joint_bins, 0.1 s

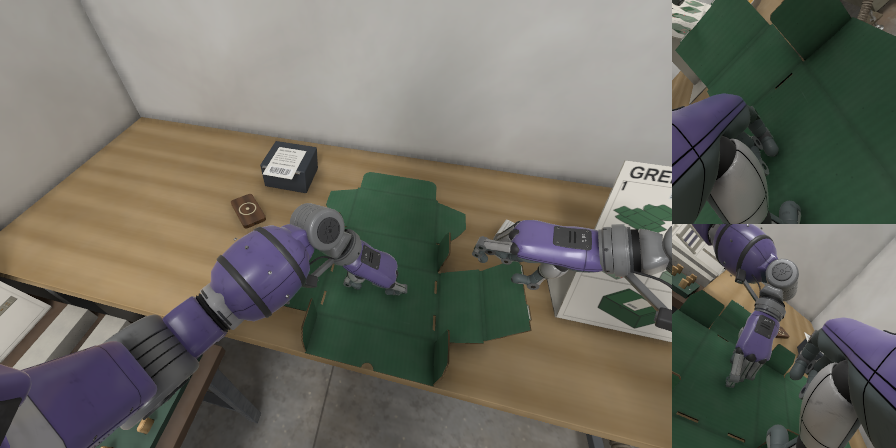R joints 42 44 -19 98 96 -70 -66, 464 -165 148, 15 32 -93, 15 93 34, 31, tips 16 15 107, 16 78 108, 6 44 75, -10 40 67. L joints 45 16 -34 86 55 -70 -63, 463 20 0, 14 -1 -99, -3 100 -1, 30, tips 16 -15 107, 16 -78 108, 6 -44 75, -10 -40 66. Torso joints 469. Base. Camera 143 19 574, 63 16 -76, 24 -97 0

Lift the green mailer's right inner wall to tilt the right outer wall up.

131 130 124 130 129 130 130 81 128 128 128 128 128 128 128 128 128 128 128 128 128 128 128 129 128 128 129 92 128 128 128 128 128 128 128 128 128 128 128 128 128 128 128 128
